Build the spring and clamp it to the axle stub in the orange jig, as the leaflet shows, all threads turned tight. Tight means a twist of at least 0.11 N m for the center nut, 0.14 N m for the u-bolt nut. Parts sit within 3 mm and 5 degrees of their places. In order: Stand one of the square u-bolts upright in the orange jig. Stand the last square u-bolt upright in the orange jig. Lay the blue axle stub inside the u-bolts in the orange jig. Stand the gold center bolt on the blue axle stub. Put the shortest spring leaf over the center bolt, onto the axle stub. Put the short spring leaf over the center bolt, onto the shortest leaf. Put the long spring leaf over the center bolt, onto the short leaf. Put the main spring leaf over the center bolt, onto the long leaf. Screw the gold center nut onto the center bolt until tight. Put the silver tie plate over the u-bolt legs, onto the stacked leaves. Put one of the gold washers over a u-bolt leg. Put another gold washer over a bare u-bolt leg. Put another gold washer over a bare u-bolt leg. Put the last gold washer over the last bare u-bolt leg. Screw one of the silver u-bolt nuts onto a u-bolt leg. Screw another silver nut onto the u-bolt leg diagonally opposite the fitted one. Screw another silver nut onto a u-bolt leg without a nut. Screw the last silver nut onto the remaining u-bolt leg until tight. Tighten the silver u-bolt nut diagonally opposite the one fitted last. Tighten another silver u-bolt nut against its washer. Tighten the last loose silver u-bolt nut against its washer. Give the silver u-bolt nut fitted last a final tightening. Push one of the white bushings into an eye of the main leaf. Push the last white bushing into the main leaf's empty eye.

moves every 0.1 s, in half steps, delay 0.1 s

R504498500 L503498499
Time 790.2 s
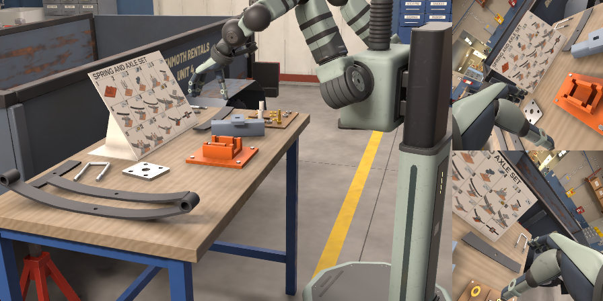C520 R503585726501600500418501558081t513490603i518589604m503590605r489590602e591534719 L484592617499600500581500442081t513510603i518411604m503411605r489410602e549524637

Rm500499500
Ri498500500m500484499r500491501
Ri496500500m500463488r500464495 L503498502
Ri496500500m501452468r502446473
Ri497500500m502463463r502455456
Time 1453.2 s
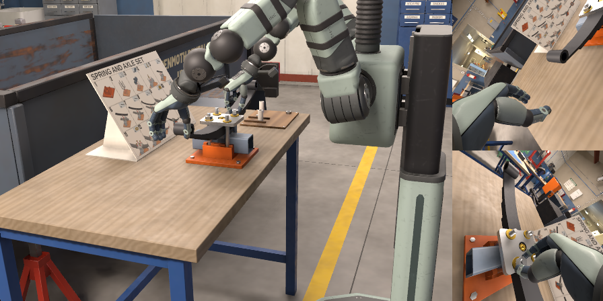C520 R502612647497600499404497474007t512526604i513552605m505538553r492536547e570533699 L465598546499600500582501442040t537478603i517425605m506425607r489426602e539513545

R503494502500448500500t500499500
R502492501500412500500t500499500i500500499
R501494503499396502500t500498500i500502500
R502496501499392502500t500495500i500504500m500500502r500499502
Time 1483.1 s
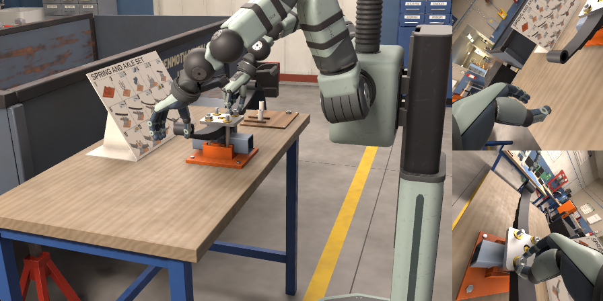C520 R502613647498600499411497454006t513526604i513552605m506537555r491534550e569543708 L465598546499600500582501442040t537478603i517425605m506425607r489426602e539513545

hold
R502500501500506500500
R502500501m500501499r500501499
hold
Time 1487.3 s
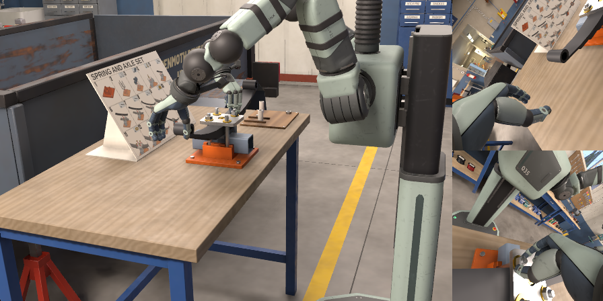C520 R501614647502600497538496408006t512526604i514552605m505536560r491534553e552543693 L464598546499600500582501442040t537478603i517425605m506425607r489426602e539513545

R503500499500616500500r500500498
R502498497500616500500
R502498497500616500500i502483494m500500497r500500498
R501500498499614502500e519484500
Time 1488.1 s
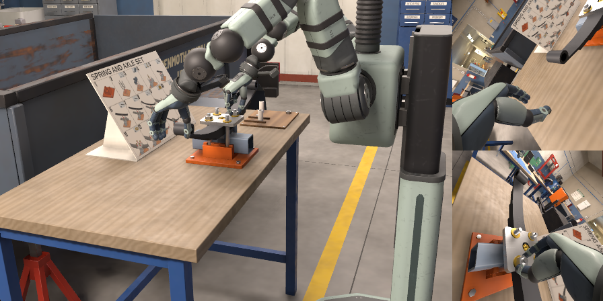C520 R502614647497600499408497461005t512527604i513553605m505537554r491534549e567541705 L465598546499600500582501442040t537478603i517425605m506425607r489426602e539513545

Rr500501499
R502500501
hold
hold
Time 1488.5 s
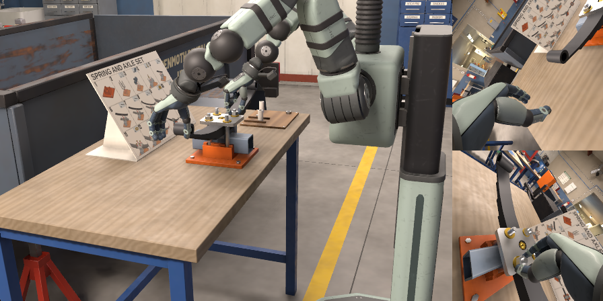C520 R501614647496600500402496483006t512526604i513552605m505538553r491535547e566538701 L465598546499600500582501442040t537478603i517425605m506425607r489426602e539513545

R501498498t502512496i502489496
R503498499500498500500t500503499i500497499
R503496499500494500500t500499500i500501500
R503494499500484500500
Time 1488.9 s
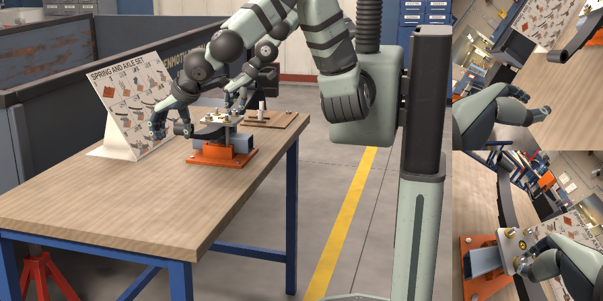C520 R501614647496600500402496482007t512526604i513553605m505538553r491536547e566538701 L465598546499600500582501442040t537478603i517425605m506425607r489426602e539513545

R503492499500452500500t500499500i500501500e518536542
R502490501498418499500e524552556
R501494506498398499500t501497500i500503500e513548542
R501496503500392500500t500495500i500505500m500500502r500499503
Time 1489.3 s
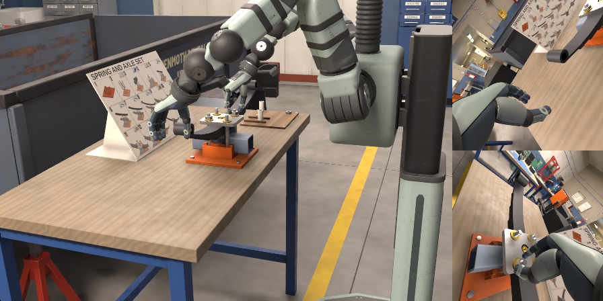C520 R502612647498600499413497451010t512524605i513555605m505538553r491536547e569544708 L465598546499600500582501442040t537478603i517425605m506425607r489426602e539513545

R500500500502392501500t500494500i500504500m500499506r500499504
R501500498499390502500t500497500m500498506r500500505
R503500499500390500500m500499506r500499505
R503502499500392500500t500501500m500500502r500499504
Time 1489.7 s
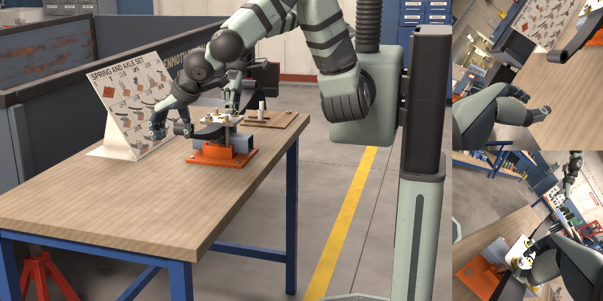C520 R501612647500600497474497404017t512519605i513559605m505536558r491535551e564547707 L465598546499600500582501442040t537478603i517425605m506425607r489426602e539513545

R503504499500392500500m500500502r500499503
R503504499500396500500m500500502
R503502499500426500500r500500501
R504500500500464500500
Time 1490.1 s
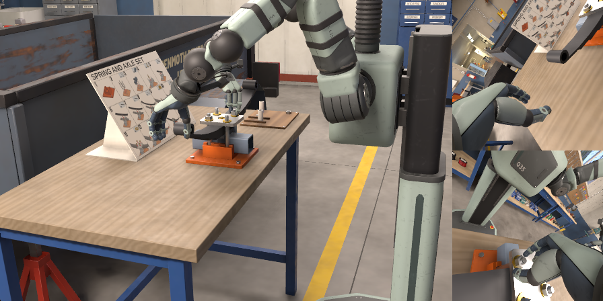C520 R501613647502600497549496413016t513519605i513559605m505536561r491534555e550542688 L464598546499600500582501442040t537478603i517425605m506425607r489426602e539513545

R506500502500488500500m500501501
R505500503500496500500
hold
hold
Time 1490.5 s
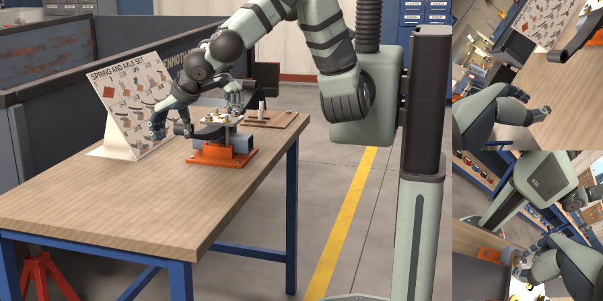C520 R501613647503600497564496423016t513519605i513559605m505536562r491534555e547540682 L465598546499600500582501442040t537478603i517425605m506425607r489426602e539513545

R503500499500494500500t500502500i500498500
R504502500500490500500t500505500i500495500
R503500502500492500500t500505500i500494500
Rt500505500i500494500
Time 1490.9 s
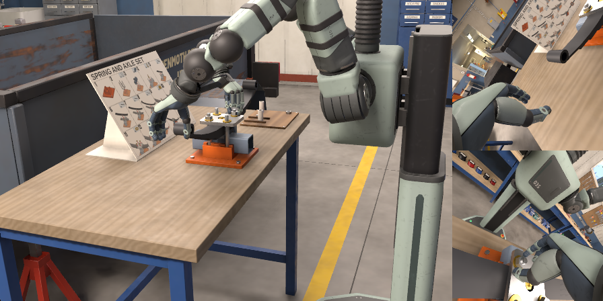C520 R501614647503600497567496425014t513521605i513558606m505537562r491534555e547540681 L464598546499600500582501442040t537478603i517425605m506425607r489426602e539513545

Rt500504500i500494500
R503500502500504500500t500502500
R504500500500510500500t500506498i501492497m500500499
R504500500500524500500t501513496i502486495m500500497r500500498
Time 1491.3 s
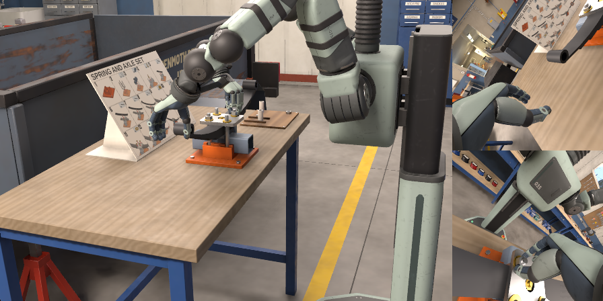C520 R501614647503600497567496426008t513524605i513553606m505537562r491534555e547540681 L465598546499600500582501442040t537478603i517425605m506425607r489426602e539513545

R503500499500558500500t502519493i503482492
R502500501499592502500i503484493m500500497r500500497e549538608
R503500502499608502500t503520493i503483493m500500497
R503498502500612500500t503519494r500500498
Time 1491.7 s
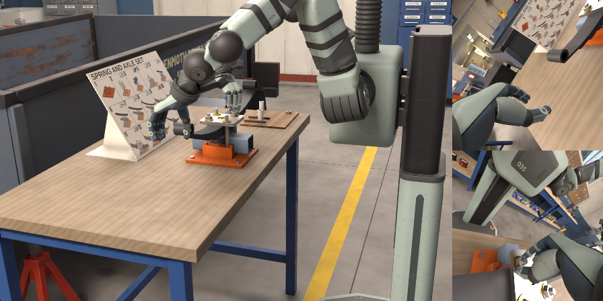C520 R501614647502600497533496406006t512525604i513551605m505537560r491534553e553544695 L464598546499600500582501442040t537478603i517425605m506425607r489426602e539513545

R503498499500612500500m500500497r500500498
R504500498500612500500
R504498498500612500500m500500497r500500498
R501498498500612500500e516482498
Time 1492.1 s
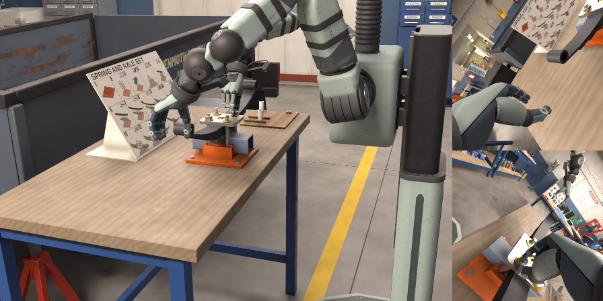C520 R502614647499600497463497407006t512526604i513552605m506537557r491534551e567549710 L465598546499600500582501442040t537478603i517425605m506425607r489426602e539513545

R501498498499608502500m500500498r500501498
R501498498501602503500
R500498500501568503500
R500498500500528500500m500501499r500501498
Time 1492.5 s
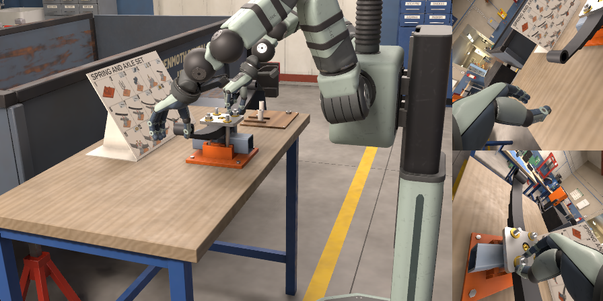C520 R502614647497600499405497470006t512526604i513552605m506537554r491535549e567542705 L465598546499600500582501442040t537478603i517425605m506425607r489426602e539513545

hold
R502498501500502500500
hold
hold
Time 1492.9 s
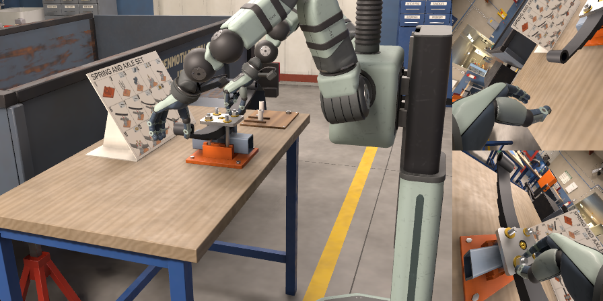C520 R501614647497600500402497483006t512526604i513552605m506538553r491536547e565539702 L464598546499600500582501442040t537478603i517425605m506425607r489426602e539513545

R503498499500498500500t503516495i502485495
R503496499500496500500t501507498i501494498
R502494501500494500500t500499500i500501500
R502494501500484500500
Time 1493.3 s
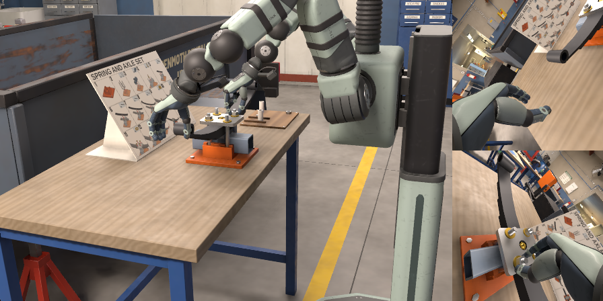C520 R501614647497600500402497482007t512526604i513552605m506538553r491536547e565539702 L465598546499600500582501442040t537478603i517425605m506425607r489426602e539513545

R503492499500452500500t500499500
R504492500500418500500t500499500i500501500e525550554
R502494504498398499500t500498500i500502500e514550545
R500496504497392501500t500495500i500505500m500500502r500499502
